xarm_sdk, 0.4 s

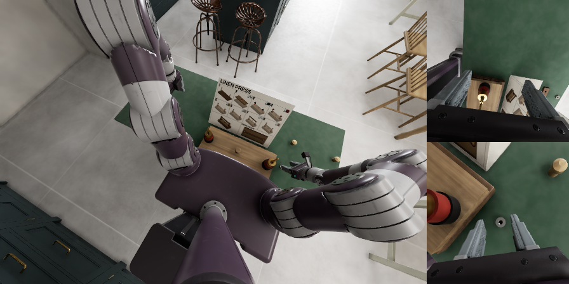R 322 -269 74, 30 37 -88, 77 -64 0, 46. L 306 383 309, 0 0 -100, 100 1 0, 92. Base. Camera -9 25 858, 32 16 -93, 45 -89 0
right.set_servo_cartesian([322.3, -269.1, 74.4, -179.7, -28.2, 50.1])
right.set_gripper_position(417)
left.set_servo_cartesian([305.7, 383.3, 309.5, 179.8, -0.2, 90.8])
left.set_gripper_position(831)
base.move(0.0, 0.0, 0.0)

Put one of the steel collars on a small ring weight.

right.set_servo_cartesian([323.7, -268.1, 68.7, -179.7, -28.2, 50.1])
base.move(-0.1, 0.0, 0.0)
